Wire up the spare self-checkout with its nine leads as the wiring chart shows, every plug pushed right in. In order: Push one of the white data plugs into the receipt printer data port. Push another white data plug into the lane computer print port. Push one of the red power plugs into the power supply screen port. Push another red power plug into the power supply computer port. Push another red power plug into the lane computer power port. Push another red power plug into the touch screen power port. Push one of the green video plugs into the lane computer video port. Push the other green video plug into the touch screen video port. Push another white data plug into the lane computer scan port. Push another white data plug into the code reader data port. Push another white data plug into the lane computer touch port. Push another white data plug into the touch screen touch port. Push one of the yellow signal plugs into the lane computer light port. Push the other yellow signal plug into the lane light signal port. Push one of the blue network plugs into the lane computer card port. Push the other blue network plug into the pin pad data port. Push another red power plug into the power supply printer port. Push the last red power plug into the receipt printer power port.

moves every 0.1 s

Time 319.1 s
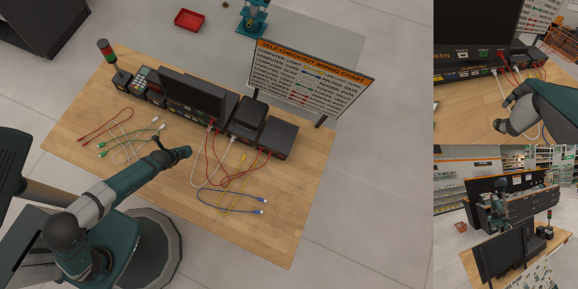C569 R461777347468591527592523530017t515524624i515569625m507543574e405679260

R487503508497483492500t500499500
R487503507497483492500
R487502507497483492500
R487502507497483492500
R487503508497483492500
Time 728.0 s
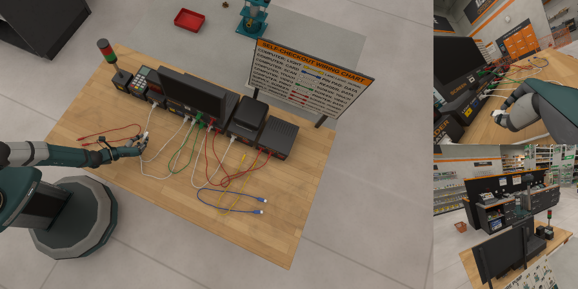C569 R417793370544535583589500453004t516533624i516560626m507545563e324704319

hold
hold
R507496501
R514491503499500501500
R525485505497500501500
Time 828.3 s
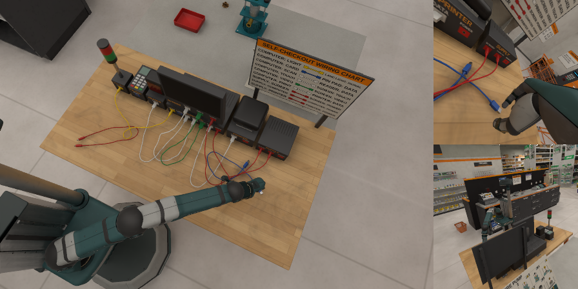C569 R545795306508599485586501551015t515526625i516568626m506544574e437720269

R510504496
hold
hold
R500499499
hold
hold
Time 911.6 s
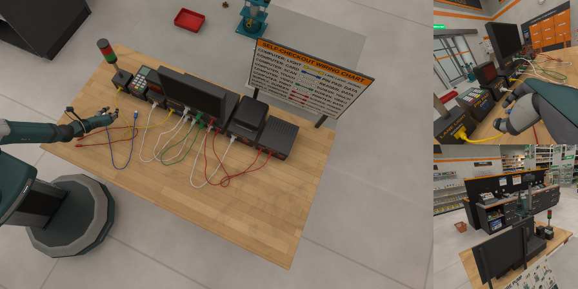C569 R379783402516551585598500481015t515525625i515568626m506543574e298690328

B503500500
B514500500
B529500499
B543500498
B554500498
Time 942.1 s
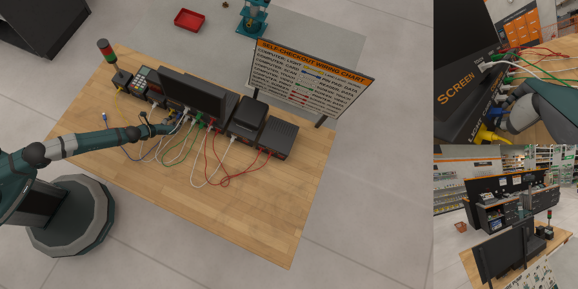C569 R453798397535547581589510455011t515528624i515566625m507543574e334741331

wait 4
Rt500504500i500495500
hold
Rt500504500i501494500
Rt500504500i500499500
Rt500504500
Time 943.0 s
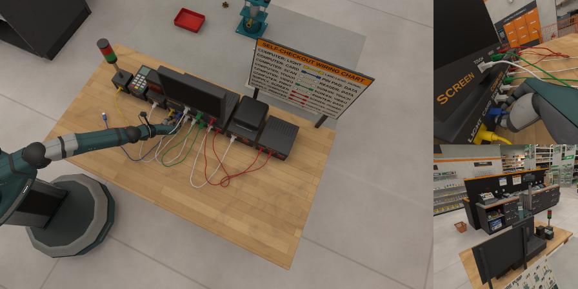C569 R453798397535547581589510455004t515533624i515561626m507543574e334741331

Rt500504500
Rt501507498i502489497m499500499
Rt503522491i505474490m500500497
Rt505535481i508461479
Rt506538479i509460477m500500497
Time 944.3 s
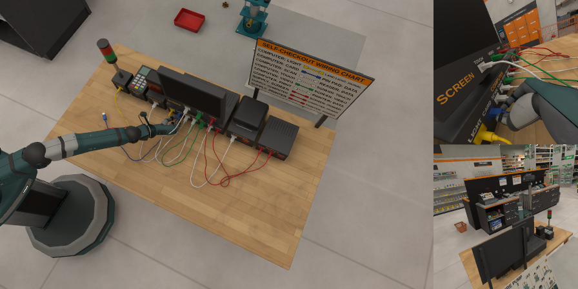C569 R453798397535547581589510455000t515536624i516559626m507543565e334741331

R499500502m500501498
R499500503
R500500504
R500500505
R500501507500499500500
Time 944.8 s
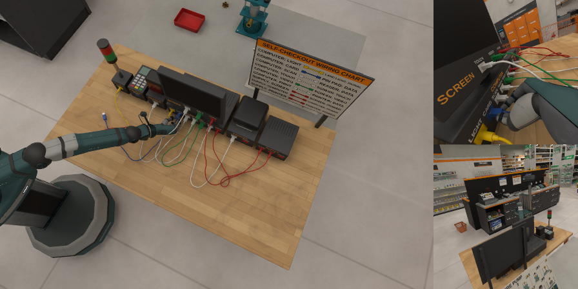C569 R453798397535547581589510455000t515536624i516559626m507545564e334742332

R500501508
R500501509
R500501509
R500501509
hold
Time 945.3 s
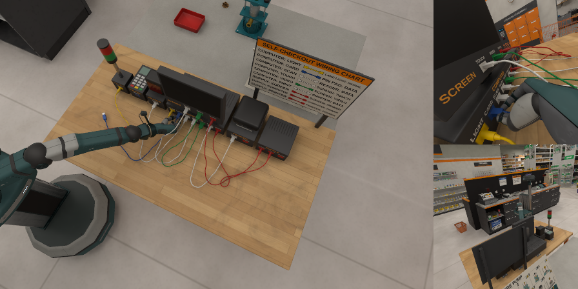C569 R453798398535547581589511456000t514537623i516559626m507545564e334743332

R500501509
hold
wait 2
R500501505t503520492i504477491
R500500503t501500500i500499500
R500500503t500498500i499502500
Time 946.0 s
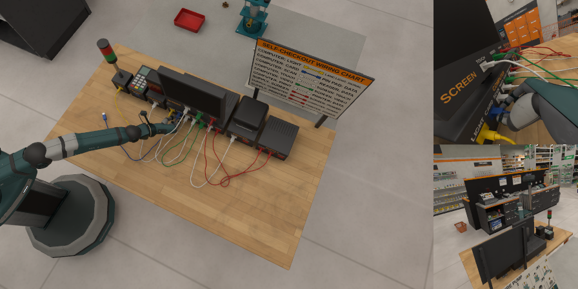C569 R453798398535547581589511456002t514536624i517561626m507544564e334742332

R500500502t500496500i498503499
Rt500493500i498505499m500500502
R500500500500500500500t501493501i499504499m500499505
R500494497m500499504
R499489494500501500500i500500499m500498505
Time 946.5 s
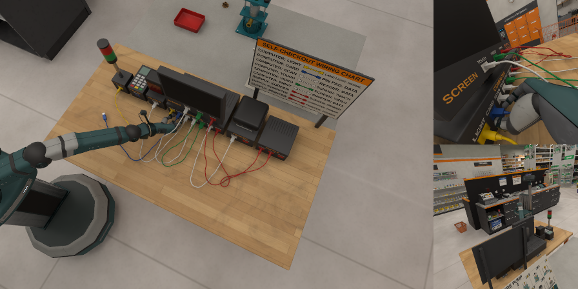C569 R453797398535547581589510456012t515528624i515567625m507543568e334742332

R496486488i500499500m500498504
R492488484500502500500m500499504
R491491484
R492494487500501500500i500499500
R496497492t500501500m499501502
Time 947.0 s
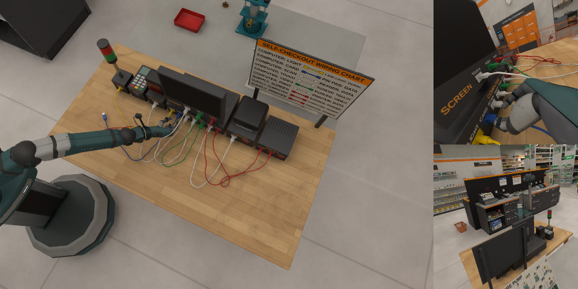C569 R450792391537547580588510454011t515528624i515566625m507542572e332730329

hold
hold
Rm500501501
R499499500m500501501
R494499503
R488499507500499500500
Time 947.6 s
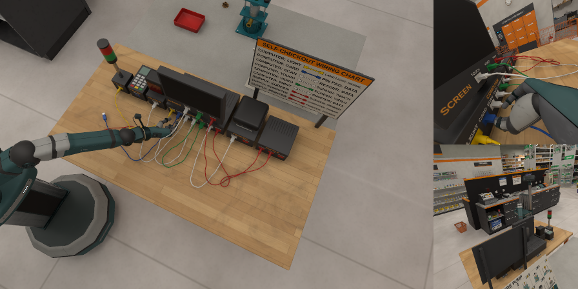C569 R449792391537547580588510454011t515528624i515566625m506543574e331729329

R482498509500498500500
R478498509500498500500
R475497511500497500500
R473496513500497500500
R473494514500496500500
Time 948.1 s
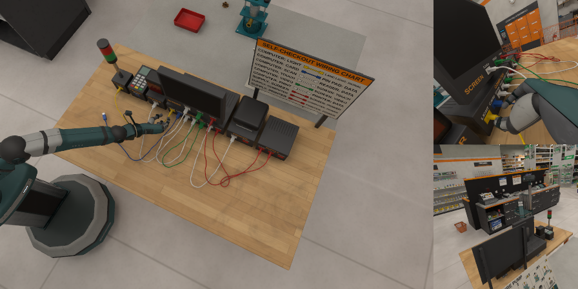C569 R438791396533546582590510458011t515528624i515566625m506543574e326720330

R473493515500496500500
R477494513
R483496509500498501500
R490498505
R496499503500499500500
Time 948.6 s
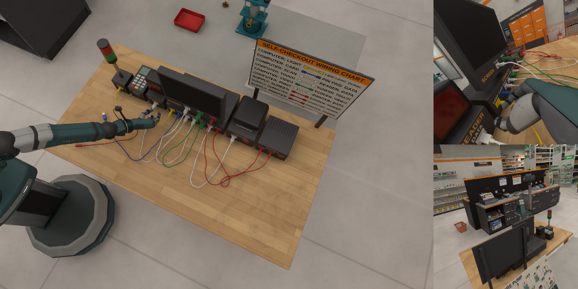C569 R428789401529547583592511462011t515528624i515566625m506543574e321714332

R499499501
hold
R499499499t500497500i500502500
R498494495500500500500
R494489491
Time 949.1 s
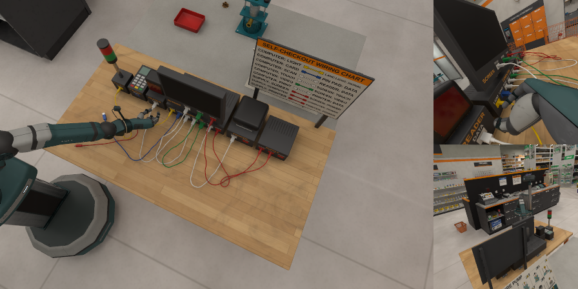C569 R427787400530547583592510462014t515526624i515568625m506543574e321713331

R483485490
R472485494499498500500
R462490504499496500500
R456497513499494500500
R453501518499493500500
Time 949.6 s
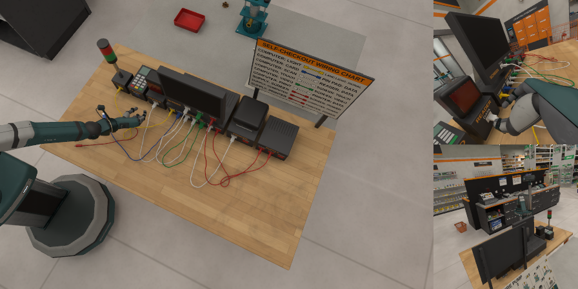C569 R410782401525548584594509467015t515526624i515568625m506544574e312702329

R451501520499493499500
R451500520499492499500
R452500520499492499500
R452501520499492500500
R452501520499492500500
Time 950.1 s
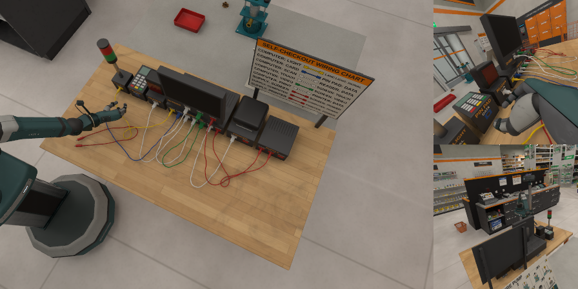C569 R385783410515549586598507479015t515526625i515568625m506544574e302695331

R454500519499492500500
R459500517499492499500
R468501513499494499500
R478501509499496500500
R488500506
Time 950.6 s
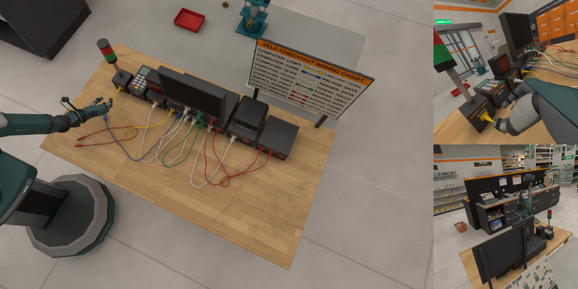C569 R369783416506550586599506489015t515526625i515568625m506544574e296691332

hold
hold
hold
hold
B506500500
B517500500
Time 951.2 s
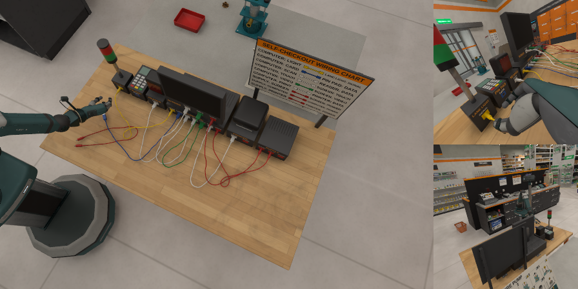C569 R369783416506550586599506490015t515526625i515568625m506544574e296691332

B530500500
B542500499
B552500498
B559500498
B564500498
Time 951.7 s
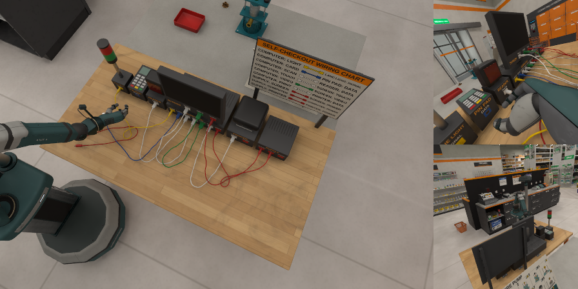C569 R392783405506550586599506489015t515526625i515568625m506544574e316691323

B568500499
B569500499
B567500499
B561500499
B554500499
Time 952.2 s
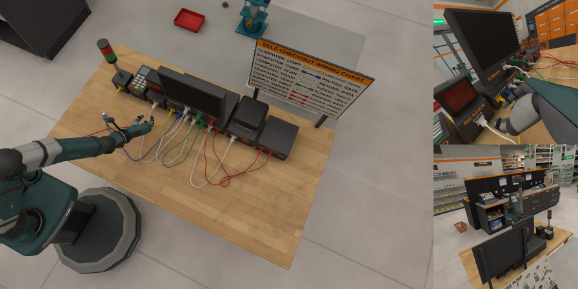C569 R423783390506550586599506489015t515526625i515568625m506544574e347691308

B545500499
B534500499
B522500500
B510500500
hold
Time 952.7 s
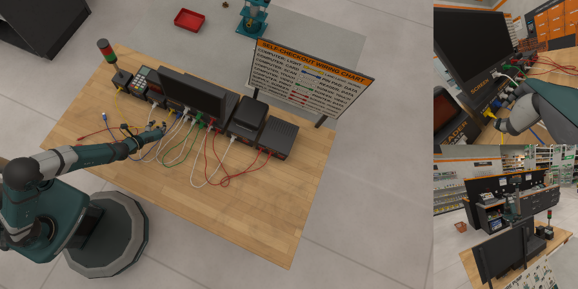C569 R435783384506550586599506489015t515526625i515568625m506544574e361691301

hold
R492500501500499500500
R483501501500497500500
R470502502499495499500
R461503503499493499500
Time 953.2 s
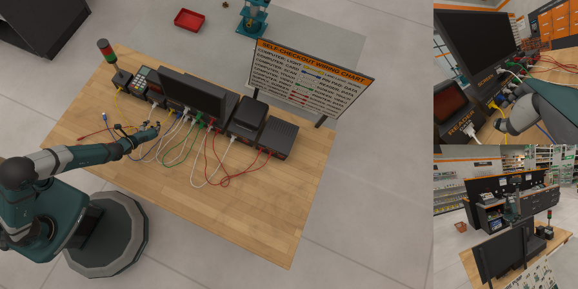C569 R426784385503551586600505493015t515526625i515568625m506544574e358689301

R454504505498492499500
R450504506498491499500
R449505506499491499500
R449507506499491499500
R450510506499490498500
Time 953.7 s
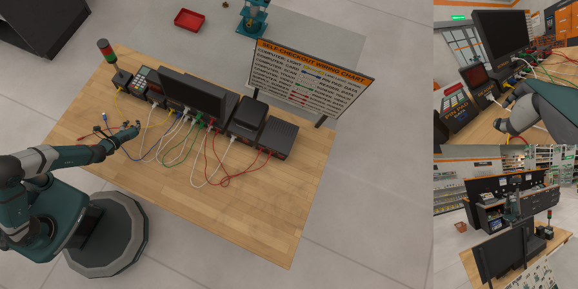C569 R401787387491553584600503509015t515526625i515568625m506544574e350686301

R450512506499490498500
R450514506499490499500
R450515506499490499500
R453515506499490499500
R457514505499491499500
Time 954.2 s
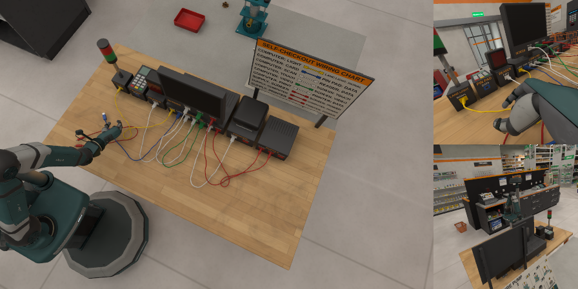C569 R377794389478555581597501526015t515526625i515568625m506544574e345687306

R467511504499493499500
R477507503499495499500
R488503502500497500500
R494501501
hold
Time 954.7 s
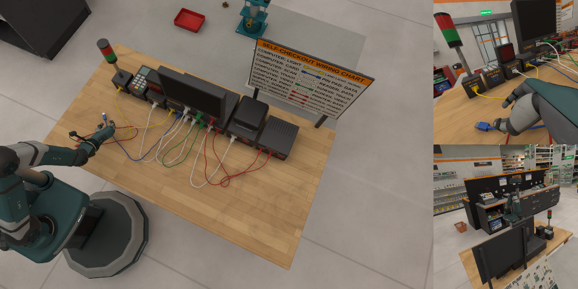C569 R368797390474556579595500532015t515526625i515568625m506544574e343688309

hold
R500500500
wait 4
R501500499
hold
hold
hold
R495503506501499500500
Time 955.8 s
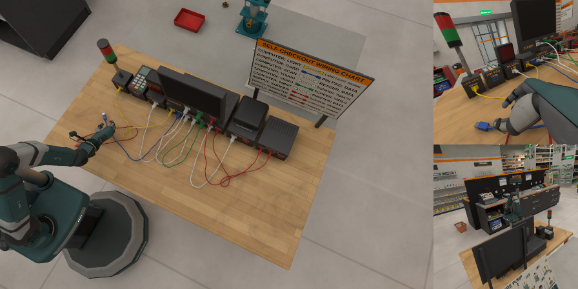C569 R368797390474556579595500532015t515526625i515568625m506544574e343688309

R491507514502497501500
R486510521503497501500
R485512523503496501500
R488513517502497501500
R493514509
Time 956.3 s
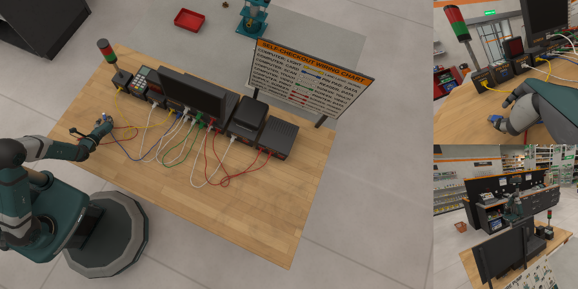C569 R362802399469552579593500537015t515526625i515568625m506544574e342694318

R497514503501499500500
R499513500501500500500
R500508500
hold
hold
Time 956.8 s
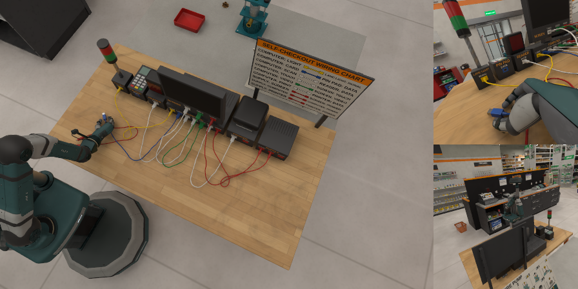C569 R362806400468551580593500537015t516526625i516568625m506544574e344698322

Rt499506500i500496500
hold
R500501500
Rt498505500i499495500
Rt498505500i499495500
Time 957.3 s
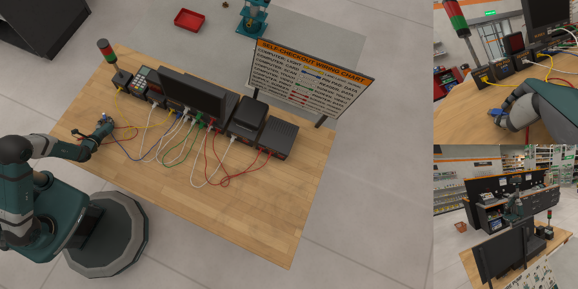C569 R362806400468551580593500537007t516532625i516564626m506543574e344698322

Rt499505500i500495500
Rt499505500i501493500
Rt499502499i500497499
Rt499508497i501492497m500500499
Rt500514494i502486494m500500497
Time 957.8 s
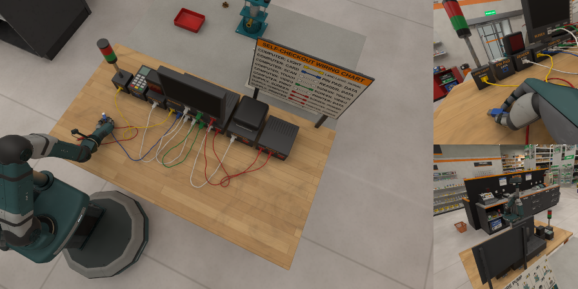C569 R362806400468551580593500537002t516535625i516560625m506544574e343698322

Rt501520493i503482493
Rm500500497
R500501499m500500497
Rt500518494m500500497
Rm500500497
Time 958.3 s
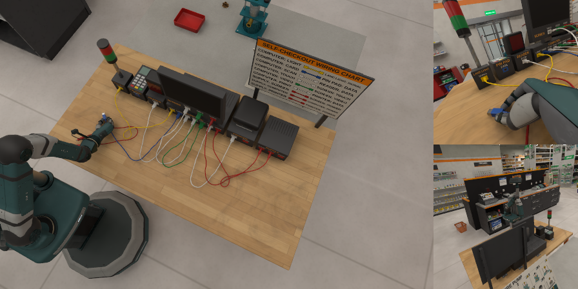C569 R361806400468551580593500537001t517536624i516560625m506544569e343698322

hold
Rm500500497
hold
R500497499
R500489499m500500497
R500482500t501515495i502485495
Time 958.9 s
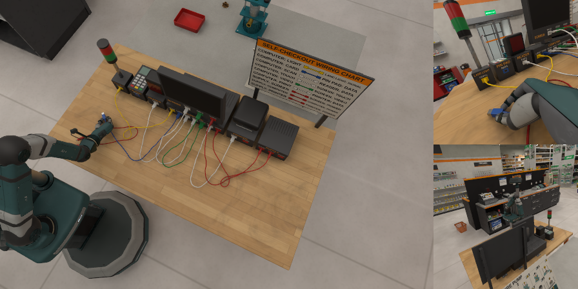C569 R361804400468551580593500537001t516536624i516560625m506544565e343697320

R500480500t501510497i501490497
R500485500t501508498i501492498m500501498
Rm500501499
R500498499
hold
hold
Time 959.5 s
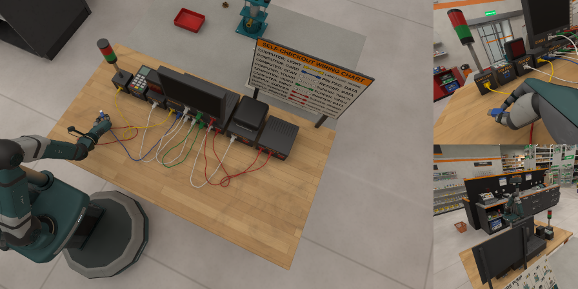C569 R362799400468551580593500537002t516535625i516561626m506545563e341692316

R508499498501502500500
R518498495502504500500
R532497490503508501500
R542496487503510501500
R549495485504512501500
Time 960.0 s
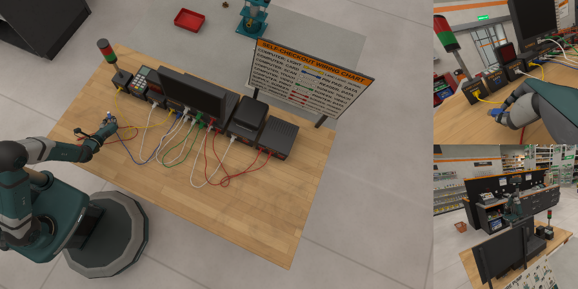C569 R373797397476548584596500528002t516535625i516561626m506545563e346693314

R552495485505512501500t501508497
R553495484505512501500t501510496i501490496
R554494484505512501500t501512496i501488496
R554494483505512500500t502514495i502486495
R554495483504511500500t502516495i503485495
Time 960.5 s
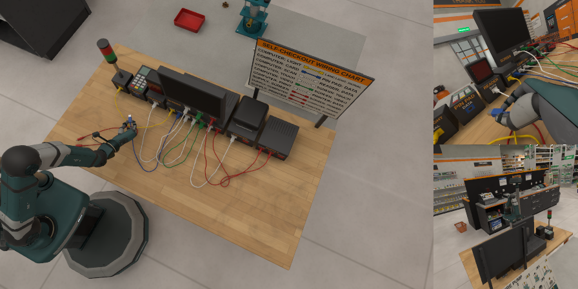C569 R400794389493540591600500507002t516536624i516560625m506545563e356694311

R552495484504511500500t502517494i503483494
R548495485504510500500t502518493i503482493
R537496488504508500500
R526497491503505500500
R514499495t501512496i502487496
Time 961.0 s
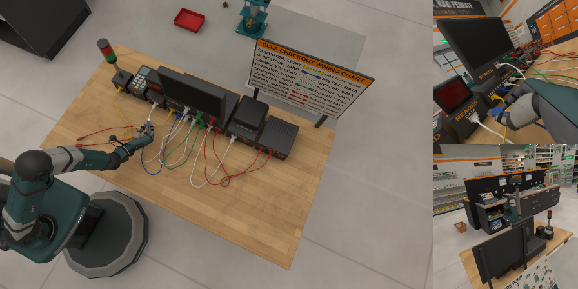C569 R421792384507534594600501493001t517536624i516560625m506545563e364697308

R506499497500501499500t500507498i501492498
hold
hold
R499500500
B494500499
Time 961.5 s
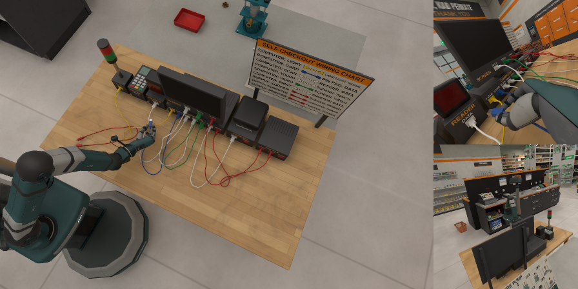C569 R423792383508534594600500492002t516535624i515561626m506545563e364697308

B483500500
B470500501
R498499501 B458500501
B448500501
B440500501
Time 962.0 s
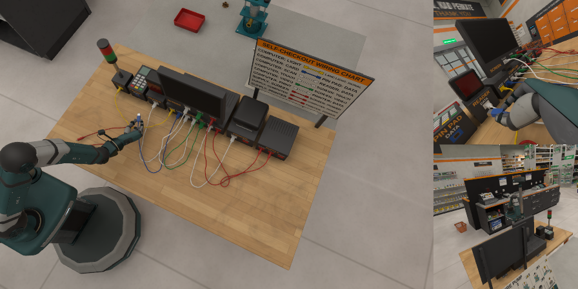C569 R405792392508534594600500492002t516535624i515561626m506545563e349697315

B435500502
B432500502
B433500502
B436500502
B442500502
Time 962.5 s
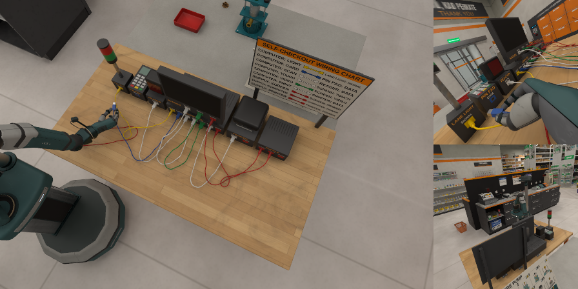C569 R374792407507534594600500492002t516535624i515561626m506545563e318697330

B450500501
B460500501
B472500501
B486500500
hold
